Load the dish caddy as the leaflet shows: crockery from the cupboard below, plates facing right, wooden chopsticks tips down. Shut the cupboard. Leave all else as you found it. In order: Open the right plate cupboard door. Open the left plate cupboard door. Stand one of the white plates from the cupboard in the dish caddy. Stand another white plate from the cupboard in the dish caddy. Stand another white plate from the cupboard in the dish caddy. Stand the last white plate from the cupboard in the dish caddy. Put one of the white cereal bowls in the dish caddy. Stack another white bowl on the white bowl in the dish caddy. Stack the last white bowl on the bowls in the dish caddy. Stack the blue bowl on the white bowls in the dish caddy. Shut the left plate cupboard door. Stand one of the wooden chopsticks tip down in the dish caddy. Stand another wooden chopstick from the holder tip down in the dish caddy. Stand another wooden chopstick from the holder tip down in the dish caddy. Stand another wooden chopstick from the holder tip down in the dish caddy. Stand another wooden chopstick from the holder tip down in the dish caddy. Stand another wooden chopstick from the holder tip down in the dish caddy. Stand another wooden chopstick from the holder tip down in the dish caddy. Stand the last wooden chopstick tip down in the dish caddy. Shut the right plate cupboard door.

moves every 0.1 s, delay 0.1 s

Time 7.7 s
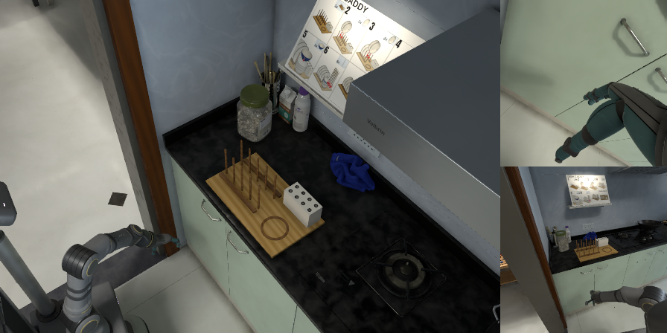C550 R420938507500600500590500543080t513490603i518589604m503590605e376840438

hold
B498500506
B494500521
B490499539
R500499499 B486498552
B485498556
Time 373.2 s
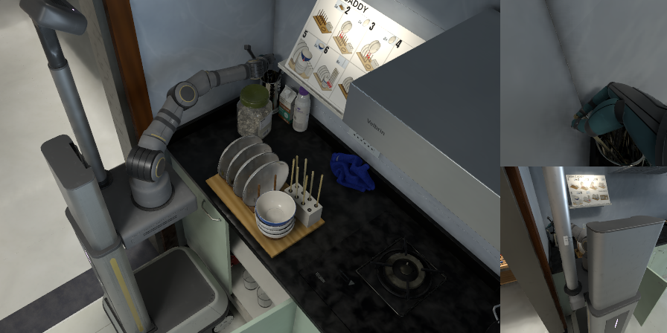C550 R515823660464554576592506539000t513531605i514545606m506537558e447788564

R501489499502501501500
R501478498504502502500
R502462496507504503500
R503451495510505504500
R503442494512505505500
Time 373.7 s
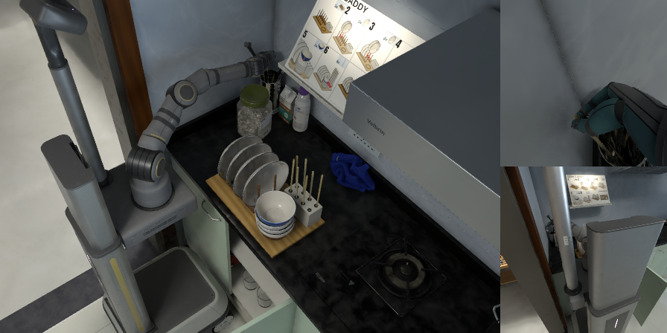C550 R515817660465550579593507537000t512531605i514545606m506537558e447785564

R504437493513506506500
R505435491513506507500e494478490
R506435488514507508500e493479490
R505438481513506507500
R503441474513506507500
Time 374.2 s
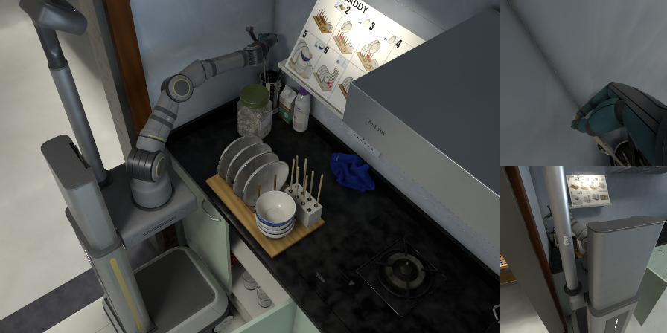C550 R517791658468532589595509530000t512531605i514545606m506537558e444775560

R498446464511506506500
R494450457510505506500
R491453452510505506500
R490458453509504506500e476464468
R493471466506503505500
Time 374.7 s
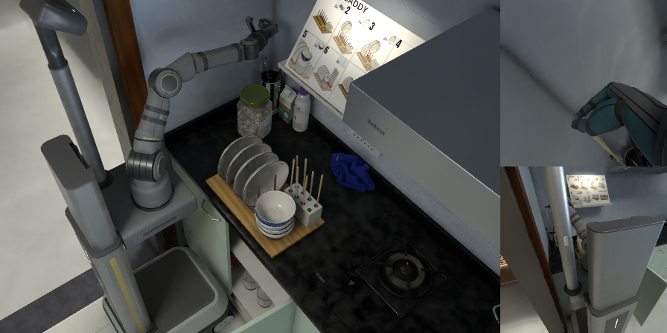C550 R516770646474515595596513525000t512531605i514545606m506537558e436760550

R497485481
hold
R501499499
hold
hold
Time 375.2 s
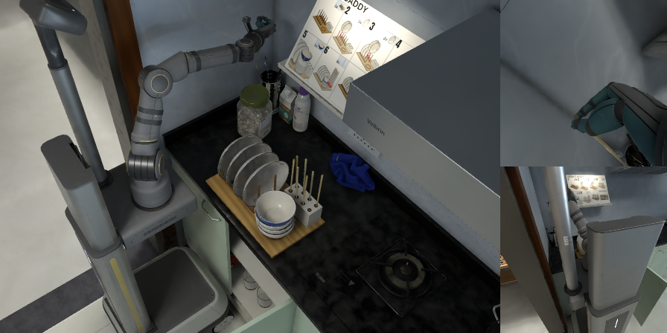C550 R514760635476507597596516522000t512531605i514545606m506537558e432754544

hold
R499497477497496498500
R497495454495493496500
R495493434495490495500
R494494429496489496500t502505498
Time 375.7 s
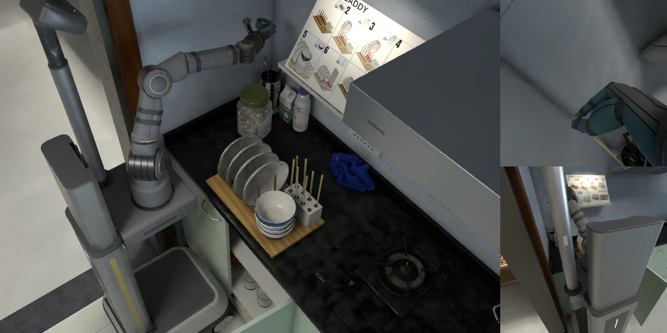C550 R514759629473510596596515525000t512531605i514545606m506537558e432752540

R495496428497489497500
R498497428499491498500
R502497428500493499500
R507498428e501494473
R512499429500499500500e501497479
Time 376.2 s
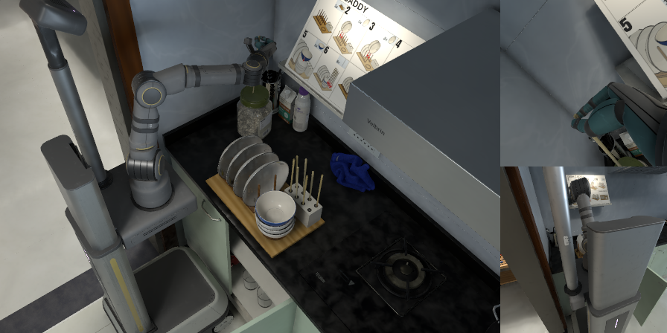C550 R512758600462515591592511537000t513531604i514545606m506537558e431744523

R516499430500502500500e502498484
R519499430500505500500e503499487
R520498431500507500500e504499491
R519498431499509500500e504500494
R519497431499510500500
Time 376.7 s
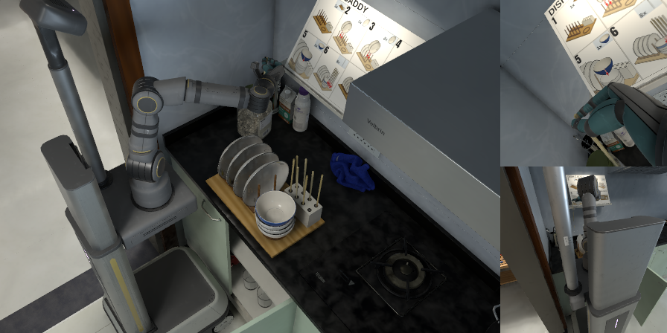C550 R518757570465514593594511533000t513531604i514545606m506537558e432743515

R517497431499511500500
R516498431500512500500
R514500431500513500500
R513503431500514500500
R512508431500515501500
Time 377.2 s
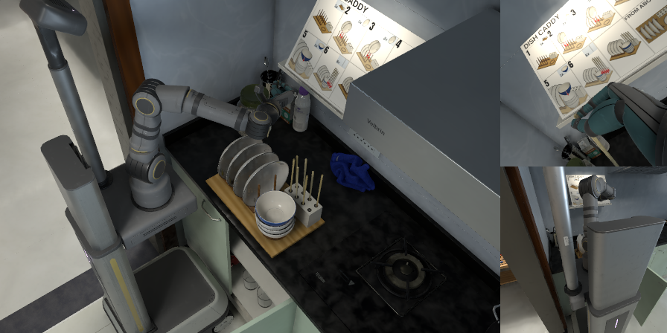C550 R526757541481515597598511518000t513531604i514545606m506537558e435744514

R513512432500515501500t500505499e520506504
R515517434499516501500e526508505
R519522437499517501500e531511505
R525527442498517500500e535514502
R531532449498516499500e539517499
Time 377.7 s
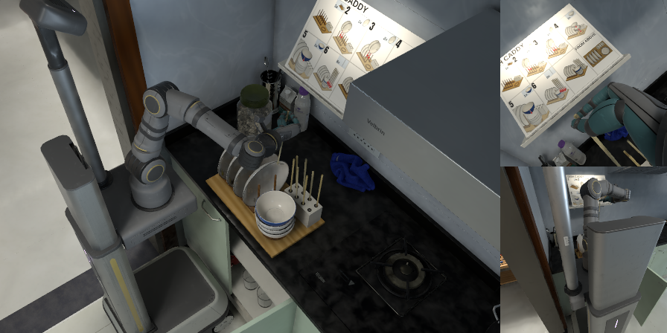C550 R533762513503515599599512495000t513531604i514545606m506537558e443746515

R537538458498515498500e542521498
R541543468499513498500e542525497
R542548483501509499500
R539551495502506500500
R527550503
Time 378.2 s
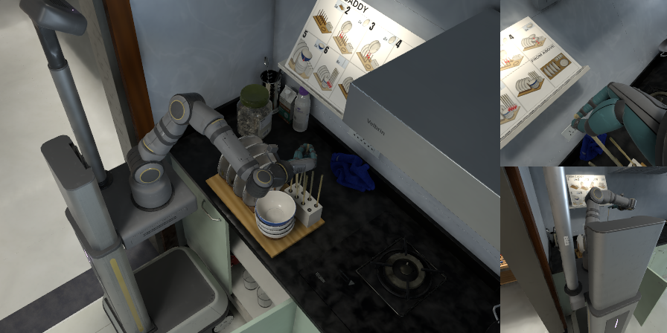C550 R548778496523517596596510476000t513531604i514545606m506537558e460755514

R514545504502502500500
R505531503
R501516501
hold
hold
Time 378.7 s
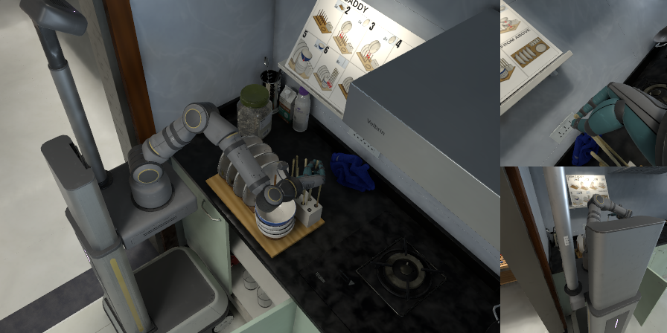C550 R555794496525514596596511473000t513531604i514545606m506537558e468762513

hold
hold
hold
R500500502
hold
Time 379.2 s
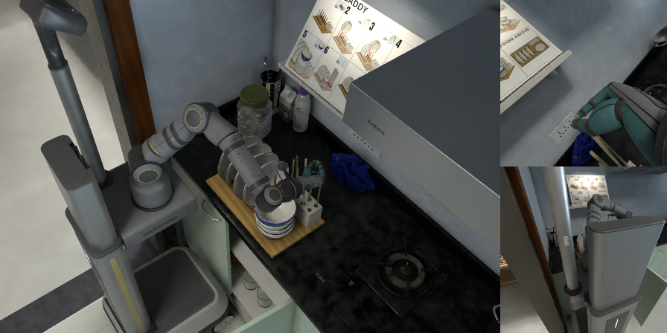C550 R555794496525514596596511473000t513531604i514545606m506537558e468762513

R500500502
hold
hold
R500500500499500500500
R500501500499500499500
R500502500498500498500
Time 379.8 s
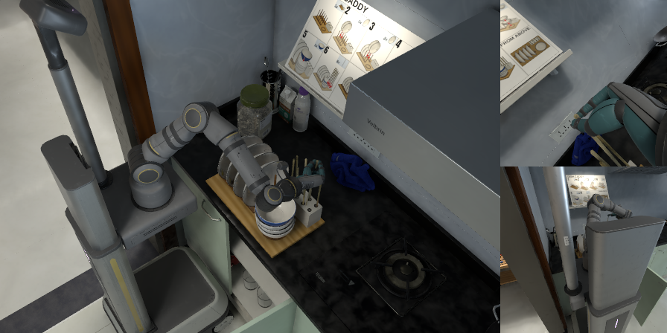C550 R555794497525515596596511473000t513531604i514545606m506537558e468762514

R501503500498500498500
R501503500498500498500
R501503500498500498500
R500503500
R500503500498500498500
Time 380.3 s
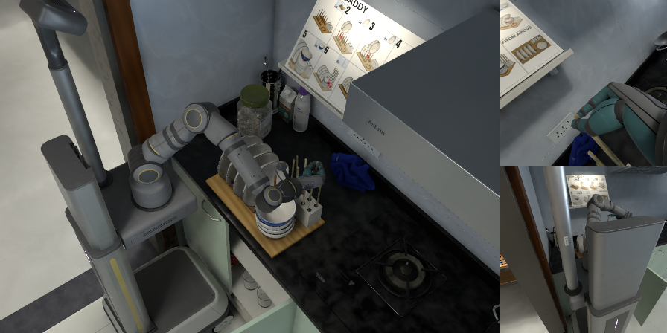C550 R555795497526517595596507473000t513531604i514545606m506537558e468762514

hold
hold
hold
R501501500e503503502
R501502499
R501505500
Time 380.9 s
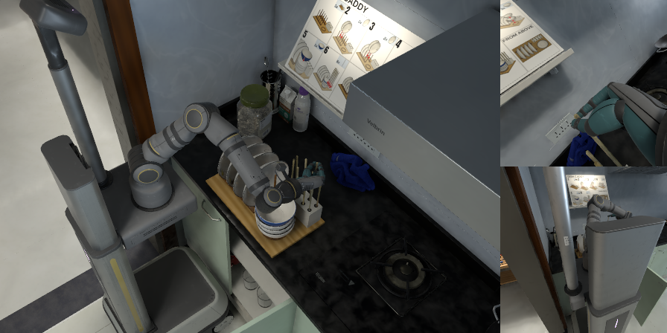C550 R555796497526518595596505473000t513531604i514545606m506537558e469763514

R501507500
R500507500
hold
hold
hold
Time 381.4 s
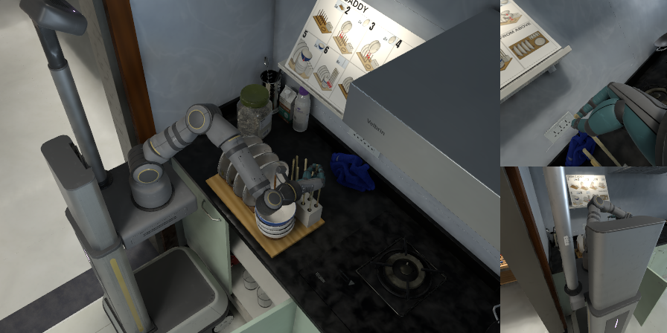C550 R555799496526518595596505473000t513531604i514545606m506537558e470764514

R500514501
R500528501
R500540501
R500542500
R500536500e513518498
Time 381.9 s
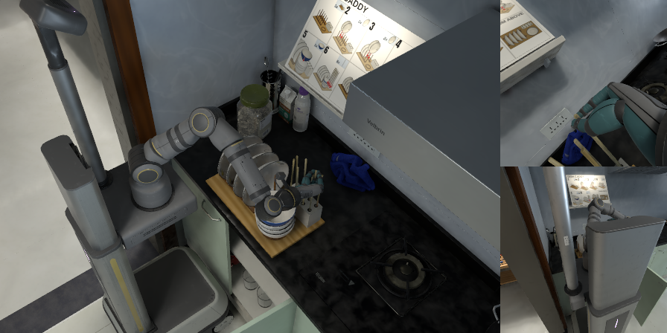C550 R555806497526518595596505473000t513531604i514545606m506537558e472767514

R500528500t500504499i501496499e511516499
R500517501t500501500i500499500
Rt500499500i500501500
R500502500t500499500
Rt500498500i499502500
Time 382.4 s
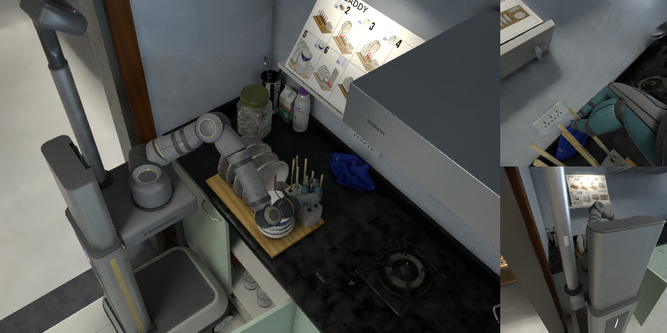C550 R555817497526517595596505473000t513530605i514545606m506537558e476772513

Rt500498500i499504500
Rt501496500i499510500m500500501
Rt500496499i498514499m500500503
Rt500498499i499508499
Rt500501500i500502500m500500503
